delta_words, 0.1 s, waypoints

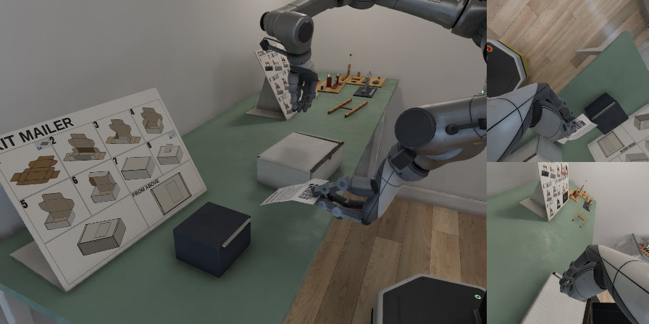R 154 324 1012, -11 98 -16, 56 20 81, 0, tips 18 46 134, 25 55 135, 6 53 135, -11 55 131. L 137 341 545, -80 24 55, -20 -97 13, 0, tips 17 -42 134, 25 -54 135, 7 -55 135, -11 -51 132. Base. Camera 1282, 0 45 89, 100 0 0

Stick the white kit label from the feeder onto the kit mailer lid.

R right 0 ccw 1t501511496i498492497m500498499r500500500 L right 6 up 1 away 53t499487495i498507497m500504498r500500500 B500500499
